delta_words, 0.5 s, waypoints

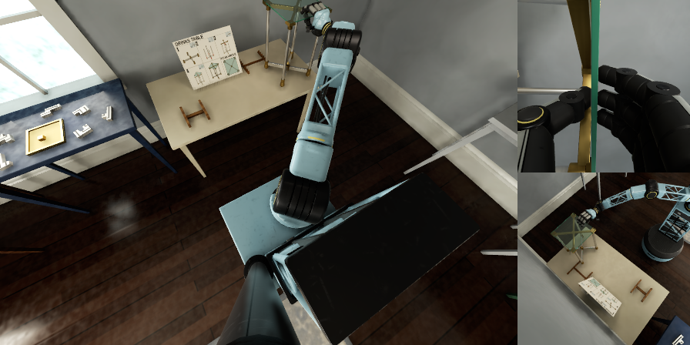R 281 530 1251, -47 -3 88, 2 -100 -3, 0, tips 0 -22 175, 30 0 176, 0 0 173, -30 0 175. Base. Camera 1617, 0 91 41, 100 0 0

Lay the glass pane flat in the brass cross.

R right 2 down 2 near 4 tipaway 0t500520493i500485491m500487492r500487493 B500500500
